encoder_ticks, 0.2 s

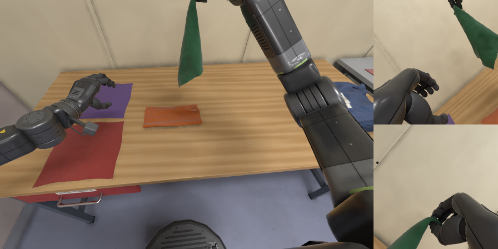R joints 81 21 -41 84 26 -64 30, 690 -106 1258, 66 12 -74, 72 17 67, 0, tips 16 47 121, 21 60 126, 4 58 124, -13 54 122, -28 56 109. L joints 69 70 -80 122 -7 -32 88, 537 213 1031, 66 -24 -71, -66 25 -70, 50, tips 15 -15 124, 21 -79 126, 4 -79 126, -13 -79 122, -27 -81 110. Torso joints 303. Base. Head -6 49. Camera 87 -6 1388, 63 -7 -77, -10 -99 0
2965,2286,1580,3006,2344,1319,2391,0,16,47,121,21,60,126,4,58,124,-13,54,122,-28,56,109,2829,2842,1135,3433,1963,1689,3051,50,15,-15,124,21,-79,126,4,-79,126,-13,-79,122,-27,-81,110,303,0,0,2048,1983,2601

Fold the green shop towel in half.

2965,2286,1580,3006,2345,1319,2391,0,18,60,115,20,47,121,4,53,122,-13,54,122,-28,56,109,2829,2841,1135,3433,1963,1689,3051,49,15,-14,124,21,-79,126,4,-79,126,-13,-79,122,-27,-81,109,303,0,0,2048,1983,2601
